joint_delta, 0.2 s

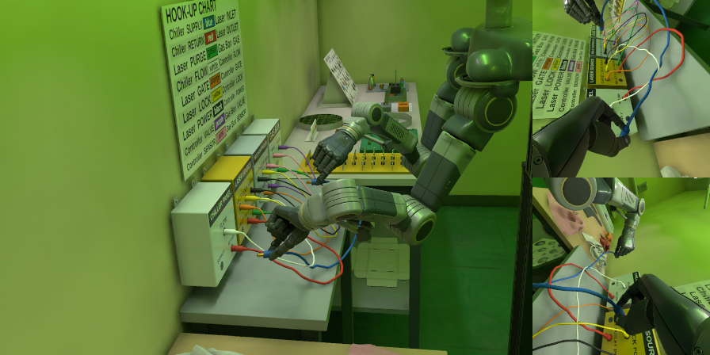R joints 0 26 -37 108 27 -66 -43, 468 97 198, 57 18 -80, 10 95 29, 3, tips 11 34 124, 16 58 125, 7 45 63, -10 43 56, -22 42 51. L joints 25 38 31 83 39 -104 -122, 530 424 157, 65 16 -74, -31 95 -7, 3, tips 15 -34 125, 16 -60 126, 7 -45 62, -10 -43 56, -22 -42 51. Torso joints 648. Base. Camera 266 1499 730, 23 -91 -34, -97 -21 -8

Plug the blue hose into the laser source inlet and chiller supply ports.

R504520510391579636413497t506525490i505476488m500500500r500499500l501499500 L499528484444518478470497t500487496i502515495m500500500r500500500l501501500 B500500500
